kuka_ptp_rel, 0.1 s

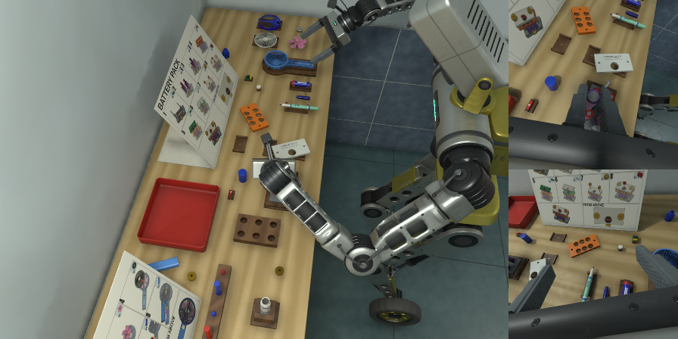R joints -47 87 53 129 -106 43 23, 458 -300 231, 76 30 -57, 37 -93 0, 110. L joints 49 29 -24 90 -97 93 -43, 514 119 172, 11 -71 -70, -99 -15 0, 17. Torso joints 384. Base. Camera 428 859 1224, 10 -55 -83, -99 -17 -1

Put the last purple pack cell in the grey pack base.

L: PTP_REL {A1 -1.30, A2 -0.35, A3 -0.85, A4 -1.60, A5 0.33, A6 -0.73, A7 -3.81}
L: GRIP(8.9)
